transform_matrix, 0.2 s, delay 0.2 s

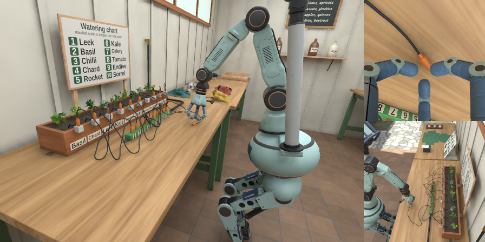R 357 49 36, 9 11 -99, -22 97 9, 21, tips 0 -18 132, 16 9 133, -16 9 132. Base. Camera 59 1074 418, 32 -88 -35, -93 -36 6
matrix: -0.971 -0.220 0.094 0.357 -0.210 0.972 0.108 0.049 -0.115 0.086 -0.990 0.036; gripper: 0.021; thumb: 0.000 -0.018 0.132; index: 0.016 0.009 0.133; middle: -0.016 0.009 0.132
base: 0.000 0.000 0.000

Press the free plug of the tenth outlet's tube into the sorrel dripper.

matrix: -0.969 -0.227 0.094 0.358 -0.216 0.970 0.110 0.048 -0.116 0.086 -0.990 0.019; gripper: 0.029; thumb: 0.000 -0.022 0.132; index: 0.020 0.011 0.133; middle: -0.020 0.011 0.132
